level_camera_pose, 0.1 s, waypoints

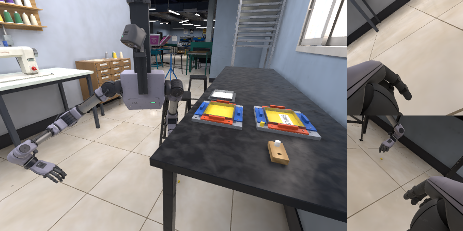R -710 748 763, 6 99 14, 100 -5 -1, 96, tips 15 -12 123, 26 105 124, 5 106 125, -16 106 122, -40 102 103. L -34 993 1081, -1 100 4, 98 2 -22, 17, tips 15 -24 124, 22 -68 126, 5 -44 74, -11 -40 66, -27 -37 59. Base. Camera 1132, 1 40 92, 100 -2 0
R323687441506599514600495499096t500500500i500500500m500500500r500500500l500500500 L491748520499600504598502478017t500500500i500500500m500500500r500500500l500500500 B500500500

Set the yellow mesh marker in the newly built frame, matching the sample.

R322687441505599515600495499096 L496753520499600504598502478017t500499500
